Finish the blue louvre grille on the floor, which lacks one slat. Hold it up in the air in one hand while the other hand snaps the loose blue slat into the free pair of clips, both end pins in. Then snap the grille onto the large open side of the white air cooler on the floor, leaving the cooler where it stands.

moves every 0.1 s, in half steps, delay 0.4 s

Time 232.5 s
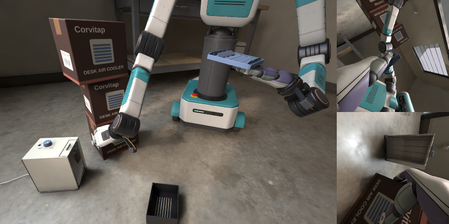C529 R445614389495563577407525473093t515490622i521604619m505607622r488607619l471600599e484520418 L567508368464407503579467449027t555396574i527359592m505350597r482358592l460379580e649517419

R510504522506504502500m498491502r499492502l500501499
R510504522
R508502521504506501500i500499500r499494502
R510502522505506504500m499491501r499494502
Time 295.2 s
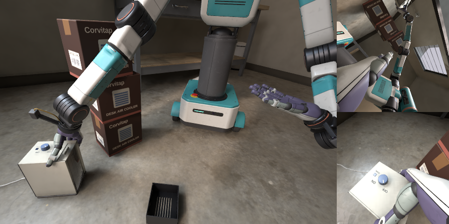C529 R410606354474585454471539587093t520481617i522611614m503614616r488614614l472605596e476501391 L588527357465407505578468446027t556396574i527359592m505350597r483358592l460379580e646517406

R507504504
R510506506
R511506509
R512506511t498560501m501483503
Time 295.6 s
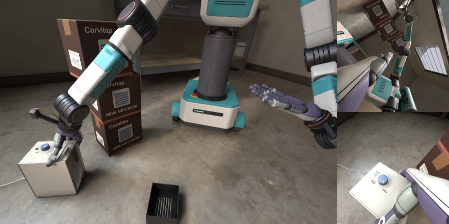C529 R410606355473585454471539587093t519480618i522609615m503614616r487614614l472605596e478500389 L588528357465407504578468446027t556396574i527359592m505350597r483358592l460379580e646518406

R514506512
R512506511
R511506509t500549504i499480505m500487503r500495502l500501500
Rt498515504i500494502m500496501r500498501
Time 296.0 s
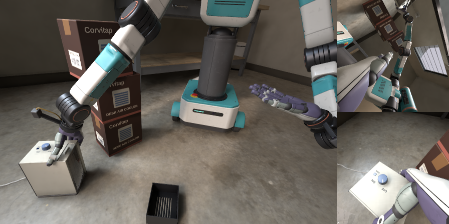C529 R411606355473584453470539587093t522481618i522609615m504615616r488614614l472604596e481499387 L588527357465407504578468446027t556396574i527359592m505350597r483358592l460379580e646517406

Rt500500499i500501500m500501500r500501500
Rt498500499m500501499l500501499
Rt499500500i499499500r500501499l500502499
Rt499500500i499498500m500501499r500501499
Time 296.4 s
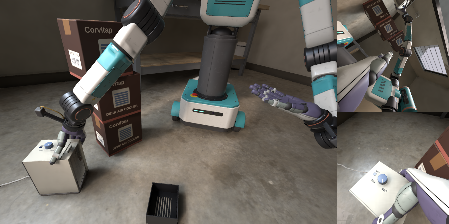C529 R412606357473584453470539587093t522481619i522609615m504615616r488614614l472605596e483498384 L588528357465407504578468446027t556396574i527359592m505350597r483358592l460379580e646517406

Rt500499499i499500498m500503497r500503497l500502498
Rt499495497i499505496m500505496r500505496l500505496
Rt493495496i498507495l500508493
Rt492496496i498507495m500502499r500503498l499507493
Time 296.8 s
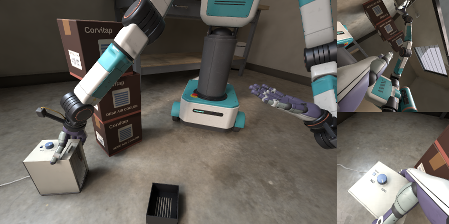C529 R413606357474585454471539587093t523478617i523614613m504617615r488615614l472606595e484498384 L588528357465407504578468446027t556396574i527359592m505350597r483358592l460379580e646517406

Rt490498496i499504498m500501500r500503498l499505495
R502498501t491497492i500505496m500504497r500506496l498505495
R502498501t495497493i500504498r500505496l499504495
Rt504500495
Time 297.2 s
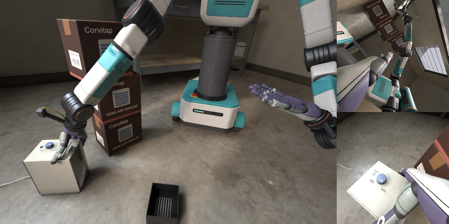C529 R413606357474585453471539587093t522475615i522617609m504621612r488620610l472611591e483499385 L588528357465407504578468446027t556396574i527359592m505350597r483358592l460379580e646517406

R502502504t513500497m500502499
hold
Rt513503499
Rt512501499
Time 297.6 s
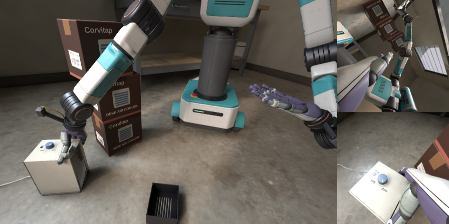C529 R413606357474584453472540587093t500476613i521624605m504625609r488626606l470619584e483498384 L588528357465407504578468446027t556396574i527359592m505350597r483358592l460379580e646517406

Rt512499498
Rt509497496
Rt506496495
Rt504495495i500499500
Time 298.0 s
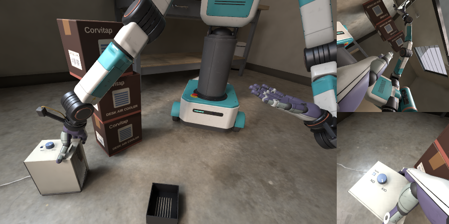C529 R413606357474584452471540587093t510475611i521625605m504626609r488626605l470620583e484498384 L588528357465407504578468446027t556396574i527359592m505350597r483358592l460379580e646517406

R499494502t503491492i500502498m500502498r500502498l499502498
R497492503t502490491i500502498
R490494499500490500500t499492493r500502498
R483498498500482500500t497495496
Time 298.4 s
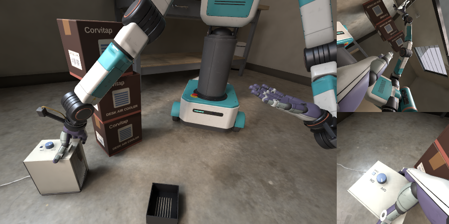C529 R413606357474584453471540587093t518475612i521625605m504626609r488626605l470620583e484498384 L588528357465407504578468446027t556396574i527359592m505350597r483358592l460379580e646517406

R481500497500480500500t497497498
R484500497500480500500
R487500499499486502500
R493500499499492502500t500502502i500497502m500498502r500499501l501498502
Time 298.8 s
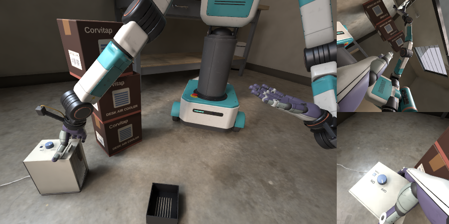C529 R412605357476584452469540586093t518469609i521627603m504628607r487628603l469621581e484497383 L588528357465407504578468446027t556396574i527359592m505350597r483358592l460379580e646517406

R496502499500496500500t500504503m500498501r500497503
R498504499t500513508i500493504m500495502r500494506l502496505
R501506498t500502501i500498502m500497502r500499501l500499501
R501504498t500501502i500497503m500496504r500497502l501498502
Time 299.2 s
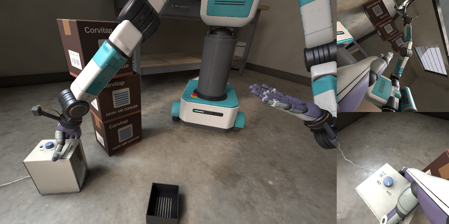C529 R409605357482584449457540581093t515466607i521627603m504628607r487628603l469621581e480497385 L588528357465407504578468446027t556396574i527359592m505350597r483358592l460379580e646517406

Rt500498498i500498502r500497502l501498502
Rt499506503i500499500m500500499r500495504l501497503
hold
R500502500t500507505i500499501m500501499l501498502
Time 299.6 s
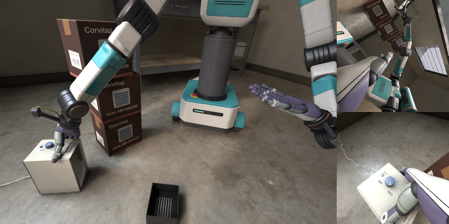C529 R408606356483584449455540580093t515473612i521621606m504624609r488624607l470618585e479498386 L588528357465407504578468446027t556396574i527359592m505350597r483358592l460379580e646517406

Rm500500501r500498501l500498502
Rm500499501r500499501
Ri500498501
Rt499505503
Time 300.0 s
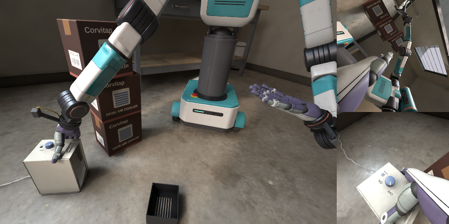C529 R408606356483584449455540580093t515472611i521621607m504623610r488620610l471615587e479498387 L588528357465407504578468446027t556396574i527359592m505350597r483358592l460379580e646517406

hold
hold
hold
hold
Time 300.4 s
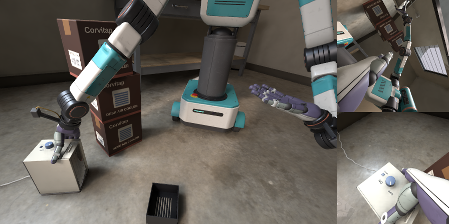C529 R408606356483584448455540580093t516473613i521621607m504623610r488619611l471614589e479498387 L588528357465407504578468446027t556396574i527359592m505350597r483358592l460379580e646517406

hold
hold
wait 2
Rt499504502
hold
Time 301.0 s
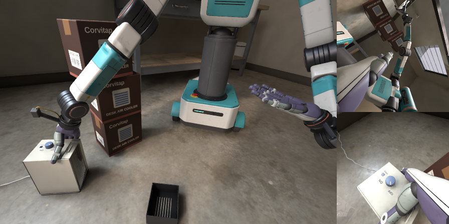C529 R408606356483584448456540580093t516473613i521621607m504622610r488619611l471614589e479498387 L588528357465407504578468446027t556396574i527359592m505350597r483358592l460379580e646517406

hold
hold
Rt499505503
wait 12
Rt499504502
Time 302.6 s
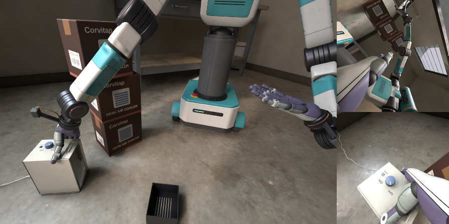C529 R408606356483584448456540580093t516474614i521621607m504622610r488619611l471614589e479498387 L588528357465407504578468446027t556396574i527359592m505350597r483358592l460379580e646517406

hold
hold
Rt499505502
hold
hold
Rt499505503
hold
hold
hold
hold
hold
hold
hold
hold
hold
hold
hold
hold
Rt499504502
hold
hold
Rt499505502
hold
Rt499505503
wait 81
R502502504
R502500504t499503501i500499501r500501499l500501499
R502498504t499498498i500502498m500503498r500505496l499504496
R502496504t499493495i500505496m500505497r500508493l498507493
R500494503t499493494i500506496m500505497r500508493l498507493
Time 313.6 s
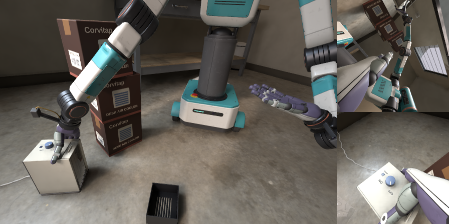C529 R408606356483584448455540580093t516474614i521621607m504622610r488619611l471614589e479498387 L588528357465407504578468446027t556396574i527359592m505350597r483358592l460379580e646517406

R499492502t499494495i500504497m500503498l499504495
R499492502
R500492503t500499499
R500492503
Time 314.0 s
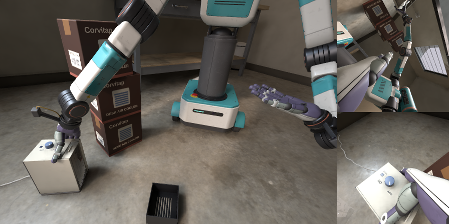C529 R408606356483584449456540580093t516471612i521623606m504625609r488623608l470617585e479497386 L588528357465407504578468446027t556396574i527359592m505350597r483358592l460379580e646517406

R500492503
hold
R500498500
hold
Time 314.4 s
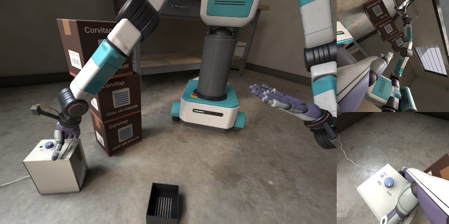C529 R408604357483584449456540580093t515466607i521627603m504628607r487628603l469621581e480496384 L588528357465407504578468446027t556396574i527359592m505350597r483358592l460379580e646517406

hold
hold
hold
R498502506496508505500i500499500r500498502l501498502
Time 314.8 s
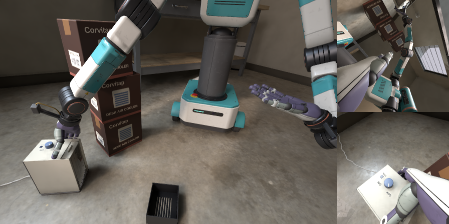C529 R408603357483584449455540580093t515466607i521627603m504628607r487628603l469621581e480494382 L588528357465407504578468446027t556396574i527359592m505350597r483358592l460379580e646517406

R496504507493518508500t500507505i500496502m500497501r500495504l501496504
R496504510493520508500t500502501i500499501m500498501r500499501l500499501
R496502507492518509500t500504502i500497503m500495504r500497502l500499502
R496502510492518509500t500503505i500498503r500496504
R496500510492516509500t500504506i500496504m500496504r500496504l501498502
R498500509491514508500t500504504i500495504m500496504r500496504l502496504
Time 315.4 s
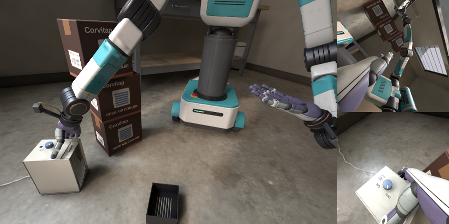C529 R408604358477582448460540582093t515467608i521625603m504627607r488626605l470619583e481496383 L588528357465407504578468446027t556396574i527359592m505350597r483358592l460379580e646517406

R499502507491512508500t500505502i500494504m500496503r500495504
R499500507489510509500i500494504m500495504r500495504
R499500504488510508500i500495504m500495504r500494503l500498502
R500500503488506508500i500496503m500495503r500496502l500498502
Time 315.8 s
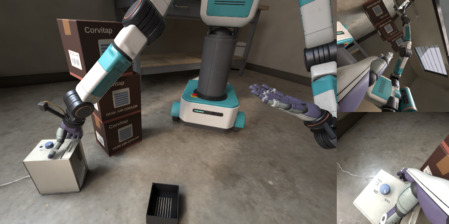C529 R406604360464577447469543585093t515473614i521621607m504622612r488622609l470618585e485499385 L588528357465407504578468446027t556396574i527359592m505350597r483358592l460379580e646517406

R504502501488502508500t500501500i500497502m500497502l500498502
R506506500486500507500t500502500l500498502
R506508500488498505500t500505502i500498501l500496503
R502504501493498505500t500515505i500492503m500495501
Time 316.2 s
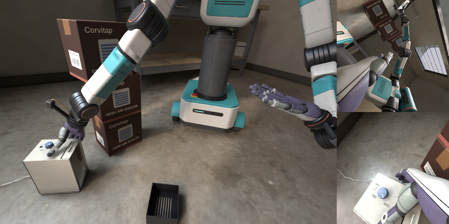C529 R406604361456571445473548583093t515477616i521615612m504617616r488617613l471615588e487500385 L588528357465407504578468446027t556396574i527359592m505350597r483358592l460379580e646517406

Rt499500500i500500501m500499500l500499501
Rt500503501i500499501m500499501r500498501l500498502
Rt500496498i500504498m500502499r499500500l501499501
Rt499497499m500502500r500501500l501500500
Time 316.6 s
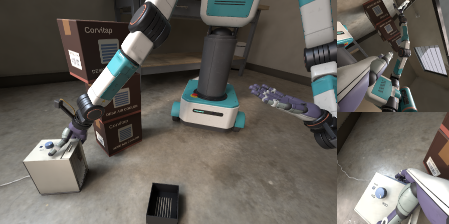C529 R406606361452562438470555578093t515481617i521612614m504614618r488614614l471611591e488501385 L588528357465407504578468446027t556396574i527359592m505350597r483358592l460379580e646517406

Ri500502499r500501500
Rt499499500
R501504498498500499500
R501508498494500498500
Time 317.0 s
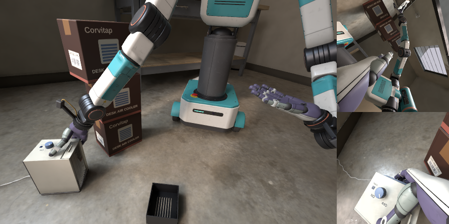C529 R406606361452561438469555578093t516484618i521610615m504612618r488613615l471609593e488501386 L588528357465407504578468446027t556396574i527359592m505350597r483358592l460379580e646517406

R501510498493500499500
R501510498496500499500t500501500
R503512503497498497500
R505514504498496496500t497502500
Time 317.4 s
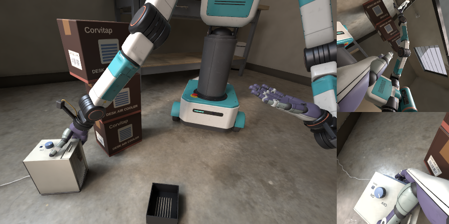C529 R407606361452561437470556577093t515481617i521612614m504614618r487614615l472610592e488502386 L588528357465407504578468446027t556396574i527359592m505350597r483358592l460379580e646517406

R508516507500496497500t494503501
R511518509t492504501
R509518514503498497500
R511516515504496495500t484507502
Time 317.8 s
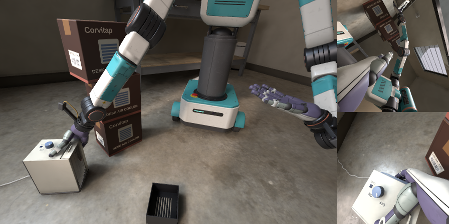C529 R407609360454558433470560574093t521479617i521612614m504614618r488614615l472610592e483502388 L588528357465407504578468446027t556396574i527359592m505350597r483358592l460379580e646517406

R508512515t481508502
Rt479509502
Rt477510502m500499500
Rt474511502r500499500
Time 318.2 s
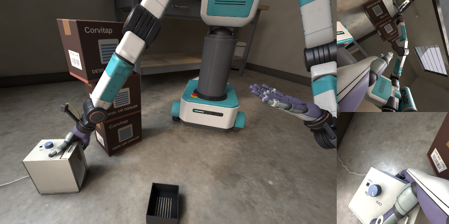C529 R408611360456556430468563571093t528477615i521612614m504614618r488614615l472610592e481503390 L588528357465407504578468446027t556396574i527359592m505350597r483358592l460379580e646517406

Rt473511502
Rt472512501r500498500
Rt471513501m500498500
Rt470514501
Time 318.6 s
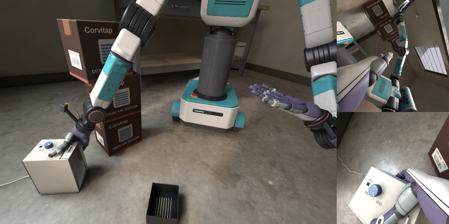C529 R408611359457556429468564570093t527478615i521612614m504615618r488615614l472610592e478502391 L588528357465407505578468446027t556396574i527359592m505350597r483358592l460379580e646517406

Rt471514500m501497501r500497502
Rt471515500
Rt471515500
Rt470515500m501496502r501496502
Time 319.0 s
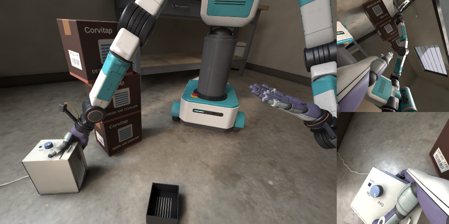C529 R406610359457555429467564569093t522478615i521612614m504615617r487615613l472610592e477502391 L588528357465406505578468446027t556396574i527359592m505350597r483358592l460379580e646517406

hold
Rm501495502r501495502
Rt483508502i500498501m500496501r501497501l500498502
R530520524t491510504i500495502l500495504
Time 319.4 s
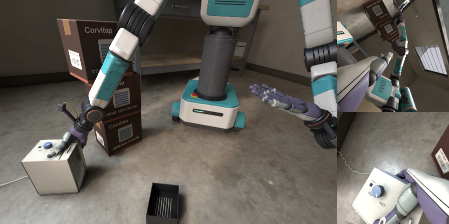C529 R406610358457554428466564569093t521479616i521612614m504615617r487616614l472610592e477502392 L588528357465406505578468446027t556396574i527359592m505350597r483358592l460379580e646517406

R534520522510502495500t493509504r500498501l500494504
R530514518510498498500t490510504r499499500
R536518516t490510504
R539520516504506493500
Rt485510503r500502499
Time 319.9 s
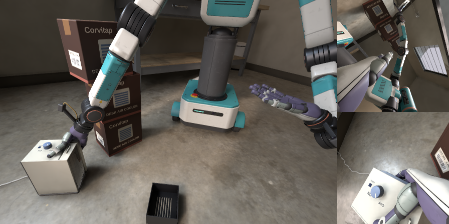C529 R407611359457555429467564569093t527477615i521609615m505614618r488615614l472607595e477501391 L588528357465407505578468446027t556396574i527359592m505350597r483358592l460379580e646518406

Rt481510503
R518512513t479509503
Rt478509503m500498500
hold
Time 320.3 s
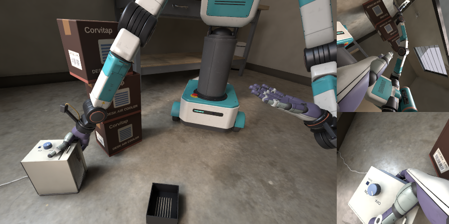C529 R408611359457556429466563570093t531478616i521608616m505613618r487614614l472603597e478501390 L588527357465407505578468446027t556396574i527359592m505350597r483358592l460379580e646517406

Rm501498501
hold
Rm502498501
hold
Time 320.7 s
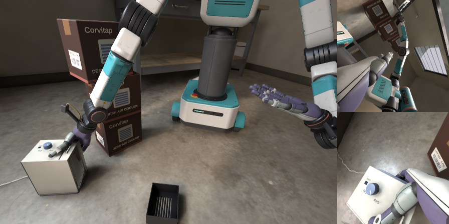C529 R409611359457556429468563570093t531479616i521608616m505613618r487616613l472603597e479501389 L588527357465407504578468446027t556396574i527359592m505350597r483358592l460379580e646517406

Rt485506503m501499500
R511508512504502501500t496501501m499500500
R505502512504504501500t500500499i500501500m499501500
R495494509505504504500t497500500i500501499m499501499r500501499l500501499
R489488506502506504500t499499499i500502499m500502499r500502499l500502499
R492484501502506504500t499499499m500501499r500501499
R490480502502506504500t499499500i500502499r500499500
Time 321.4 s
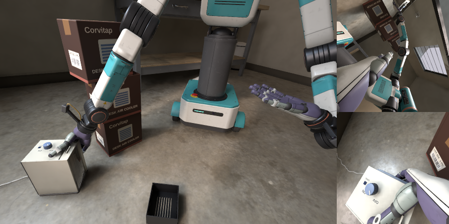C529 R409611359456557430469563571093t534479616i521608616m506613618r487616613l472603597e480501389 L588528357465407504578468446027t556396574i527359592m505350597r483358592l460379580e646517406

R498482506499506502500t491500501i500503499m499500500r500499501l500504497e493474478
R502482507497506497500t489501501i500503498r500499501l500505496e477460472
R509486505t488502501r500499501e486470480
R507492504498502496500t492502501e498484487
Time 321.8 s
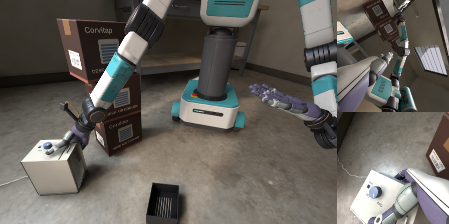C529 R407608360451556433471561573093t531478615i521610615m505615617r487617612l472605596e484502387 L588527357465407504578468446027t556396574i527359592m505350597r483358592l460379580e646517406

Rt495501501i500501500
R502500501
Rt498500500
hold
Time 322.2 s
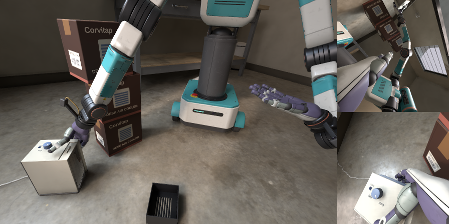C529 R408605361450556434474563573093t519479616i521613613m505615617r487616613l472610592e481496383 L588527356465407504578468446027t556396574i527359592m505350597r483358592l460379580e646517406

hold
hold
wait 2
Re509506502
hold
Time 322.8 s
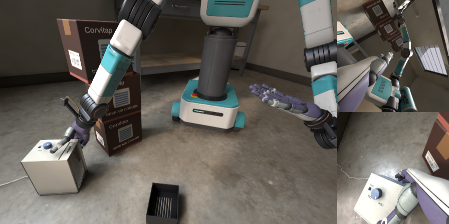C529 R408605361450556434475564573093t515480617i521613613m505615617r487615613l472610592e481495382 L588528357465407504578468446027t556396574i527359592m505350597r483358592l460379580e646517406

Re511508502
hold
hold
Re510506501
hold
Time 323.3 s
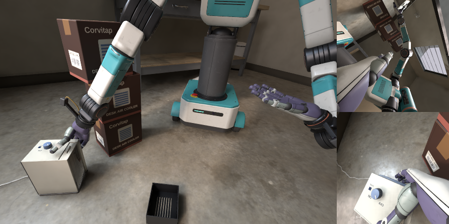C529 R408605361450556434475564573093t515480617i521613613m505615617r487615613l472610592e482495382 L588528357465407504578468446027t556396574i527359592m505350597r483358592l460379580e646517406

hold
Re509506502
hold
hold
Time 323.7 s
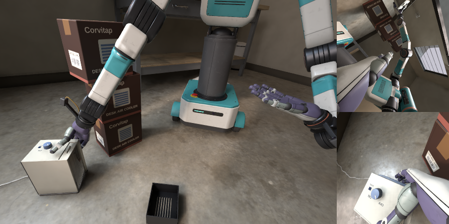C529 R408605361451556434475563573093t515480617i521613613m505615617r487615613l472610592e485497383 L588528357465407504578468446027t556396574i527359592m505350597r483358592l460379580e646517406

Re512508505
hold
Re514512505
hold
